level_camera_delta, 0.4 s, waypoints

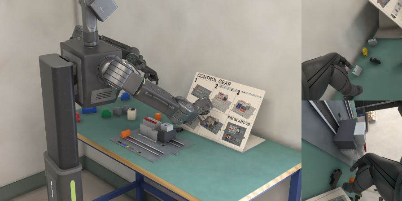R 137 921 2121, -9 73 68, -99 -2 -11, 21, tips 13 16 104, 12 63 105, 6 36 62, -8 34 55, -18 33 50. L -4 825 2425, 0 100 0, -94 0 -33, 34, tips 13 -7 104, 13 -71 106, 5 -36 62, -9 -34 55, -18 -33 50. Base. Camera 973, 0 35 94, 100 1 0

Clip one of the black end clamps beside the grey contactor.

R500545504504491498501t500500500i500500500m500500500r500500500l501500500 L500500500500500500501t500500500i500500500m500500500l499500499 B500500500
